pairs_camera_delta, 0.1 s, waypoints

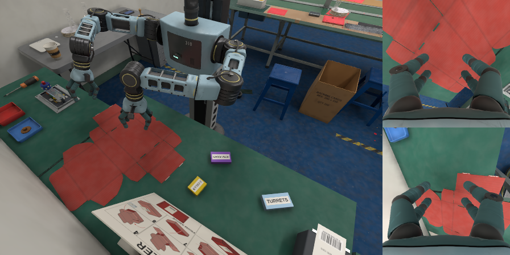R -503 -146 823, -27 81 52, 60 -28 75, 59, tips 19 -36 131, 19 39 131, -19 39 131, -19 -39 131. L -224 -18 720, -18 68 72, -98 -10 -15, 61, tips 19 37 131, 19 -40 132, -19 -40 132, -19 39 131. Base. Camera 1489, -1 -63 -78

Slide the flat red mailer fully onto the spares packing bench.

R: position x=-8 y=+26 z=-6 rotation rx=-0.3 ry=-0.1 rz=+0.1 grip=-20 thumb thumb_x=+0 thumb_y=+11 thumb_z=+0 index index_x=+0 index_y=-12 index_z=+0 middle middle_x=+0 middle_y=-12 middle_z=+0 ring ring_x=+0 ring_y=+12 ring_z=+0 | L: position x=+6 y=+56 z=-30 rotation rx=-1.3 ry=-12.1 rz=-8.2 grip=-20 thumb thumb_x=+0 thumb_y=-12 thumb_z=+0 index index_x=+0 index_y=+11 index_z=+0 middle middle_x=+0 middle_y=+11 middle_z=+0 ring ring_x=+0 ring_y=-12 ring_z=+0 | base forward=+0 left=+0 turn_left=+0.0
